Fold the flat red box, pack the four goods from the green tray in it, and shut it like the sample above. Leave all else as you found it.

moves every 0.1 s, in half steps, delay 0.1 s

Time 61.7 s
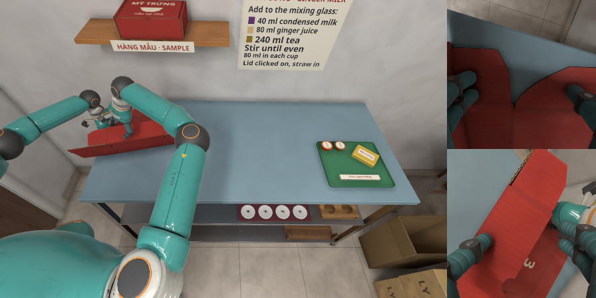C554 R398666387457590511428459557076t500457645i512550647m488551647e479616336 L371705409500600500478500597102t500561645i512441646m488442646e337635344

R515510421521500507500t500497501
R516508419517498506500t500496500 Li500499501
R514506437511498504500t500495500e545488479
R507502473t500494499
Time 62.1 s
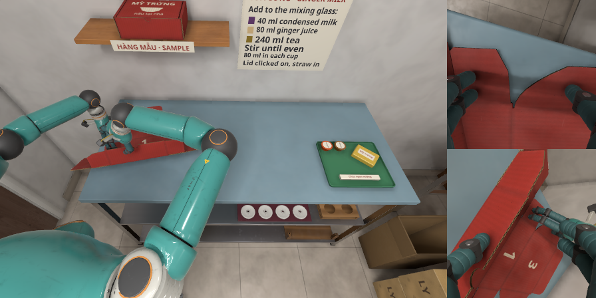C554 R402667370454585524430448550080t500454646i512550647m488551647e497615330 L371705409500600500478500598102t500560646i512440647m488441647e336635344

Li500500501
hold
R499504502
Rt500499500 Li500501501
B501499501
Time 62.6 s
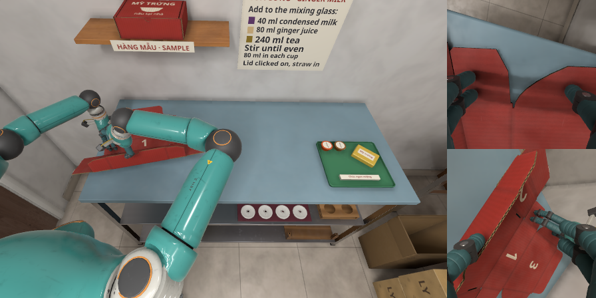C554 R402667368453585524430448549085t500449645i512550647m488551647e499613329 L371705409500600500478500598102t500559646i512440647m488441647e336635344

R499502504500502500500 L502532494t500496500m500499500 B501497503
R499502502 L504532495500504500500 B501496505
R500502500500502500500 L504532493i500502501 B502495506
R500502500500504500500 L504532493500504500500m500500501 B503493507
